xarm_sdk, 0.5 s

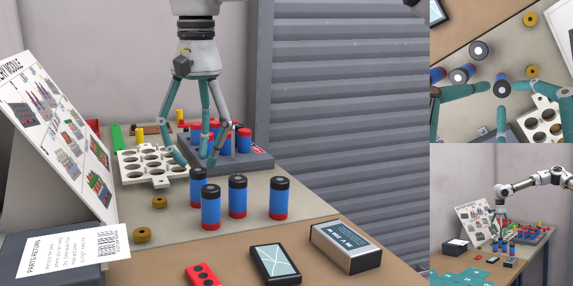R 688 -88 92, 0 -1 -100, 64 -76 1, 40, tips 0 -27 199, 23 13 199, -23 13 199. Base. Camera 739 512 320, -13 -94 -31, -99 13 -1
arm.set_servo_cartesian([688.3, -87.8, 92.1, 179.7, 0.0, 40.1])
arm.set_gripper_position(196)
arm.move_thumb(0.0, -26.7, 199.3)
arm.move_index(22.8, 13.2, 199.4)
arm.move_middle(-23.0, 13.3, 199.2)
base.move(0.0, 0.0, 0.0)

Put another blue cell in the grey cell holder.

arm.set_servo_cartesian([687.1, -88.3, 78.3, 179.7, -0.1, 40.0])
arm.set_gripper_position(194)
arm.move_index(22.8, 13.5, 199.4)
arm.move_middle(-22.7, 13.2, 199.2)
base.move(0.0, -0.1, 0.0)
